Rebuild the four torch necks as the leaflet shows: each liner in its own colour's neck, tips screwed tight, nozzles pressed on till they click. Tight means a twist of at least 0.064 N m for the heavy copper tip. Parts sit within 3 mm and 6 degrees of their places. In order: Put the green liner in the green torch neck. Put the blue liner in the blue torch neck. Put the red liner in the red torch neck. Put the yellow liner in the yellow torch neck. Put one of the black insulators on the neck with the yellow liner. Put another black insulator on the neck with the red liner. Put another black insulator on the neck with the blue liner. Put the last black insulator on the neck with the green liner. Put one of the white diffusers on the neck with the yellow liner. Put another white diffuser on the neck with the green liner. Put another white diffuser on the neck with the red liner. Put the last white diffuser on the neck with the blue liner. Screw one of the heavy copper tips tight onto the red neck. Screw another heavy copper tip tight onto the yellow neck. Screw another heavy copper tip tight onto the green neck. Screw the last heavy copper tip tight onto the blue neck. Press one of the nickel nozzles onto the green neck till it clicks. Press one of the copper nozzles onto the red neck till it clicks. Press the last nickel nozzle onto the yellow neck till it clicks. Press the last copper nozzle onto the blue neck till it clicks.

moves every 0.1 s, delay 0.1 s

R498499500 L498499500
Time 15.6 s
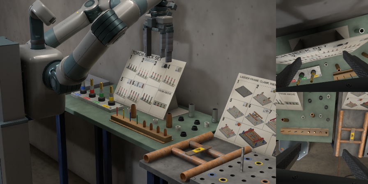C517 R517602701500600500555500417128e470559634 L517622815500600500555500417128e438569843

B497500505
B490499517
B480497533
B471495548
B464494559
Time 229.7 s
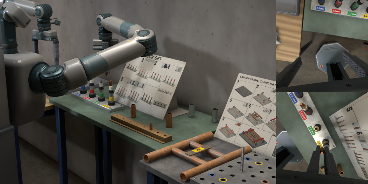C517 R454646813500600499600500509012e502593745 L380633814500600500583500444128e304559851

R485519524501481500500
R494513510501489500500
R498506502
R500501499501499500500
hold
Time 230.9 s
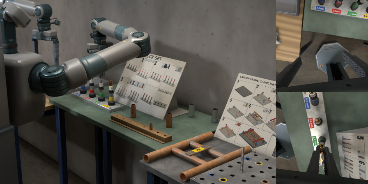C517 R448652824500600500593500535012e497597756 L380633814500600500583500445128e304559851

hold
hold
R499503499
R499508499
R499513498
R499514498
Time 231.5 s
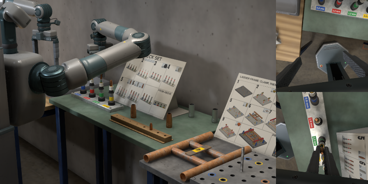C517 R448654824500600500594500535012e498598756 L380633814500600500583500444128e304559851

R499512498
R499509499500504500500
R499505500500522500500
R499502499500543500500
R499500499500558500500e498490499
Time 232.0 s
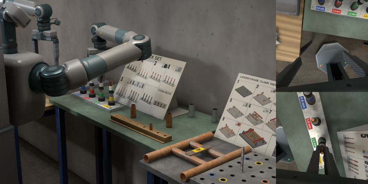C517 R448658823500600500598500521012e498601756 L380633814500600500583500445128e304559851

R499500499500564500500
R499500499500565500500
R499500499500565500500
R499500499500565500500e497487498
R499500499500565500500
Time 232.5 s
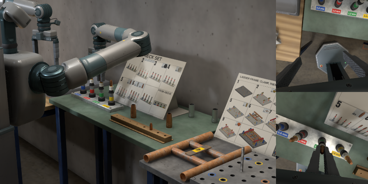C517 R447659823500600500573500431012e497596755 L380633814500600500583500444128e304559851

R499500499501565500500
R499500499501565500500
R499500499500566500500e496488499
R499500499500566500500
R500500499500565500500
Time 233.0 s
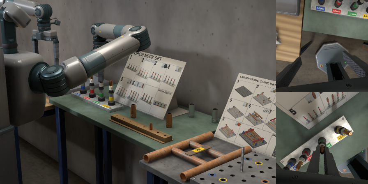C517 R447659824500600500481500402012e496590754 L380633814500600500583500444128e304559851

R500500499501565500500e495486498
R500500499500565500500
R500500499500565500500
R500500499500565500500e493484499
R500500499501565500500
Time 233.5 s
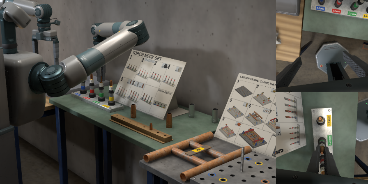C517 R448659824500600500407500463012e494584753 L379633814500600500583500445128e304559851

R500500499500565500500
R500500499500565500500
R500500499500566500500
R500500499500566500500e489481499
R500500499500565500500
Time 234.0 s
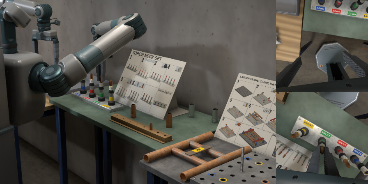C517 R448659824500600500419500558012e491576752 L380633813500600500583500444128e304559851

R500500499500565500500
R500500498500565500500
R500499498500565500500
R500499498500565500500e482478501
R500499498500562500500
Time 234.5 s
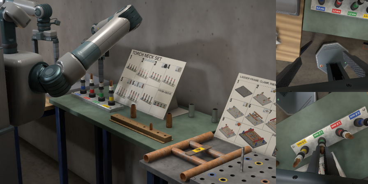C517 R448659824499600500505500600012e485567751 L380633814500600500583500445128e304559851

R500499498500543499500
R500499499500522499500
hold
R500499499500501500500
hold
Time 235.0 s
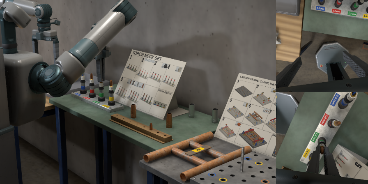C517 R448659824500600500551500586012e480561750 L380633814500600500583500444128e304559851

R500499499500500500510
R500499499500500500509
hold
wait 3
R499499499500496500500
R499500499500477500500
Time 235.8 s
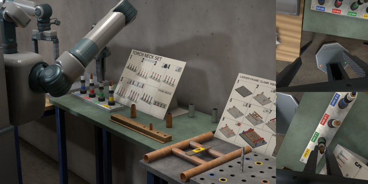C517 R448659824500600500551500586021e480561751 L380633814500600500583500444128e304559851

R499500499500455500500
R500500499500439500500
R500499499500433500500
R500499499500432500500
R499499499500432500500e513521503
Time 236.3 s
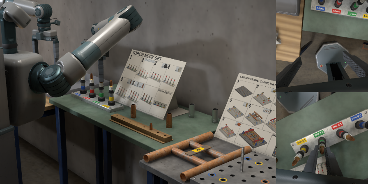C517 R448659824500600500478500598021e486568751 L380633814500600500583500444128e304559851

R500499499500433500500
R500499499500433500500
R499499499500432500500
R499499499500432500500e509520503
R500499499500432500500
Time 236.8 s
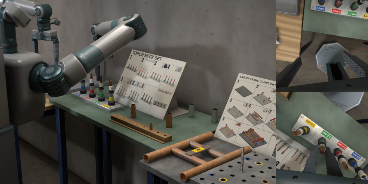C517 R448659824500600500405500531021e491577752 L380633814500600500583500444128e304559851

R500499499500432500500
R499499499500432500500e507519504
R499499499500432500500
R499500499500432500500
R500500499500432500500e505516503
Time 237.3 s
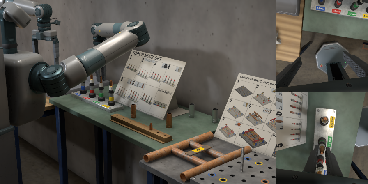C517 R448659824500600500426500433021e495585753 L380633814500600500583500444128e304559851

R500500499500433500500
R500499499500433500500
R499499499500432500500
R499499499500432500500e502514505
R499499499500432500500
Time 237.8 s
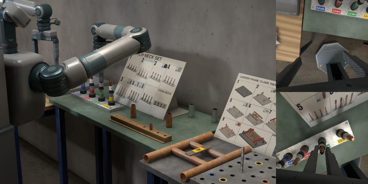C517 R448659824500600500520500402021e497592754 L380633814500600500583500444128e304559851

R499499499500436499500
R499499499500455499500
hold
R500500499500493500500
R500499499500499500486
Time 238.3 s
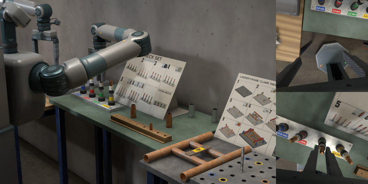C517 R448659824500600500579500438021e498596755 L380633814500600500583500444128e304559851

R500499499
hold
hold
R499499499500504500495
R499499499500523500500
R499499499500545500500e497490499
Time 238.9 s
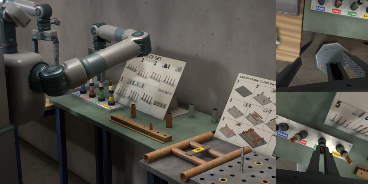C517 R448659824500600500578500438012e498596755 L380633814500600500583500444128e304559851

R499499499500561500500
R499499499500566500500
R500499499500567500500e497487498
R500499499500568500500
R500499499500568500500
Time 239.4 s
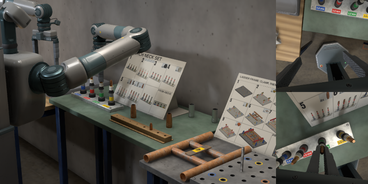C517 R448659824500600500506500400012e496591754 L380633813500600500583500444128e304559851

R500499499501568500500e495486498
R499499499501568500500
R499499499501568500500
R499499499501568500500e494484498
R500499499501568500500
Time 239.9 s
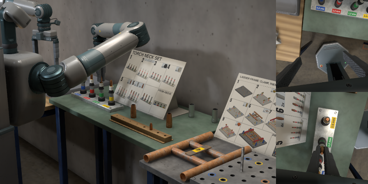C517 R448659824500600500417500445012e494585753 L380633814500600500583500444128e304559851

R500499499500568500500
R500499499500568500500e491482499
R500499499500568500500
R500499499500568500500
R500499499500568500500
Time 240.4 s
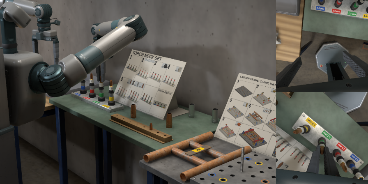C517 R448659824500600500410500544012e491577752 L380633813500600500583500444128e304559851

R500499499500568500500e486479500
R500499499500568500500
R500499499500568500500
R500499499500568500500
R500499499500564499500
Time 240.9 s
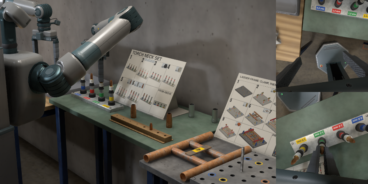C517 R448659824499600500493500600012e486568751 L379633813500600500583500444128e304559851

R500499499500544499500
R500499499500522499500
R500499499500507500500
hold
hold
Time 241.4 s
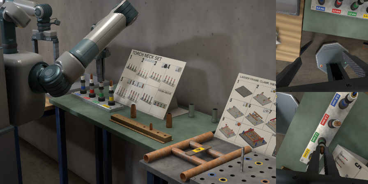C517 R448659824500600500551500586012e481562751 L379633814500600500583500444128e304559851

R500499499500500500510
R500499499500500500509
hold
hold
R499499499500496500500
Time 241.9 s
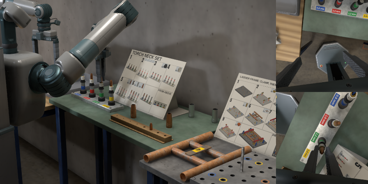C517 R448659824500600500551500586021e481562751 L380633814500600500583500444128e304559851

R499499499500477500500
R500499499500455500500
R500499499500439500500e515520502
R500500499500433500500
R500499499500432500500
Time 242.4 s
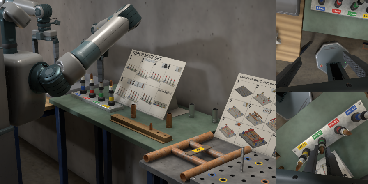C517 R448659824500600500499500600021e485566751 L380633814500600500583500444128e304559851

R499499499500432500500
R500499499500432500500
R500500499501432500500e511521503
R500500499501432500500
R500499499500433500500
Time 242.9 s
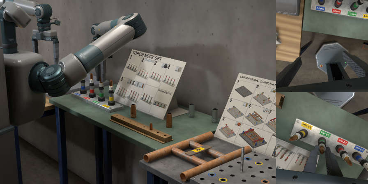C517 R448659824500600500413500549021e491576752 L380633814500600500583500444128e304559851

R500499499500433500500
R499499499500432500500e506518504
R499500499500432500500
R499500499500432500500
R500499499500432500500
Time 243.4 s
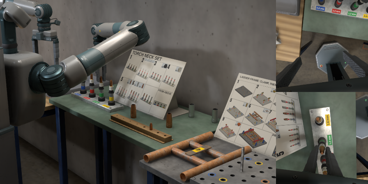C517 R447659824500600500413500450021e494584753 L380633814500600500583500444128e304559851

R500499499500432500500e504516504
R500499499500432500500
R500500499500432499500
R499499499500432499500
R499500499500433500500e502512504
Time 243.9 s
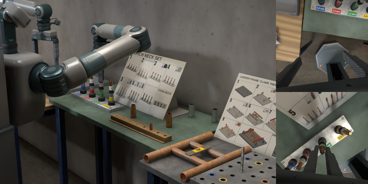C517 R448659824500600500500500400021e496591754 L380633814500600500583500444128e304559851

R499499499500433500500
R500499499500436500500
R500499499500455500500
R500499499500477499500
hold
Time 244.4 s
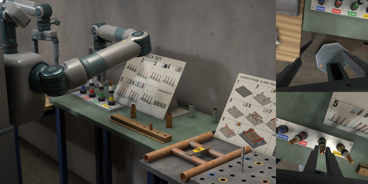C517 R448659824499600500577500437021e498596755 L380633814500600500583500444128e304559851

R499499499500499500486
R499499499500500500500
hold
hold
R499499499500504500500
R499499499500523500495
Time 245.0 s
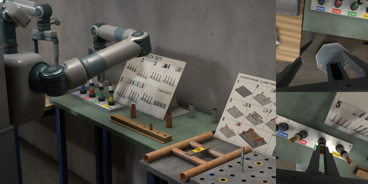C517 R448659824500600500579500439012e498596755 L380633814500600500583500444128e304559851

R499500499500545500500
R499500499500561500500e497489499
R499500499500566500500
R499500499500568500500
R499500499500568500500e496486498
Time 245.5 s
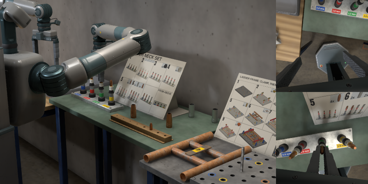C517 R448659824500600500526500404012e497593754 L380633813500600500583500444128e304559851

R499500499501568500500
R499500499501568500500
R499500499501568500500
R499500499500568500500e494485499
R499499500500568500500
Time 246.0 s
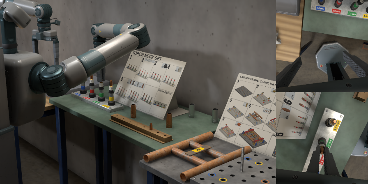C517 R448659824500600500430500429012e495587753 L380633813500600500583500444128e304559851

R499499500501568500500
R499499500501568500500e493484498
R500499500501568500500
R500499500500568500500
R500499500500568500500e490481499
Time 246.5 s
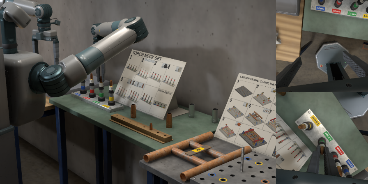C517 R448659823500600500403500525012e492579752 L380633813500600500583500444128e304559851

R500499500500568500500
R500499500500568500500
R500499500500568499500
R500499499500568499500e484478500
R500499499500568499500
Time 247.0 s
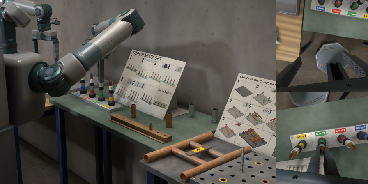C517 R447659824499600500473500596012e488571751 L380633813500600500583500445128e304559851

R500499499500564499500
R500499499500544499500
R500499499500522500500
hold
hold
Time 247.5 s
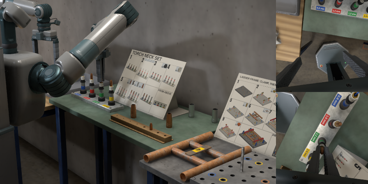C517 R447659824500600500550500587012e482563751 L379633814500600500583500444128e304559851

hold
R500499499500500500510
R500499499500500500509
R500499499500497500500
R499499499500479500500
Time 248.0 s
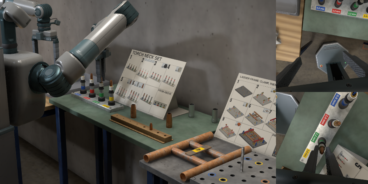C517 R448659824500600500551500586021e482563751 L380633814500600500583500444128e304559851

R499499499500458500500
R500500499500443500500
R501500499501438500500e514521502
R500500499501437500500
R499499499500436500500
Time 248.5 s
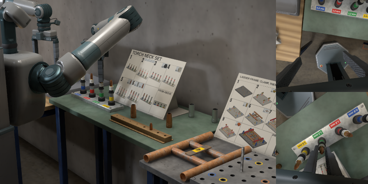C517 R448659824500600500493500600021e486569751 L380633814500600500583500444128e304559851

R499499499500436500500
R500499499500437500500
R500500499500437500500e509518503
R500500498500437500500
R500499499500437500500
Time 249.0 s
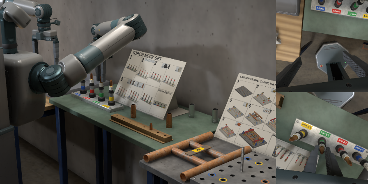C517 R448659824500600500414500550021e491577752 L380633814500600500583500444128e304559851

R500499499500437500500
R499499499500436500500e506517504
R499500499500436500500
R499500499500436500500
R500499499500437500500
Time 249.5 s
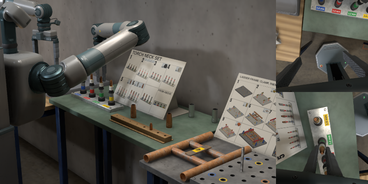C517 R448659824500600500410500457021e494584753 L380633814500600500583500444128e304559851

R500499499500437500500e504514503
R500499499500437500500
R499499499500437500500
R499499499500437500500
R500500499500437500500e502513504
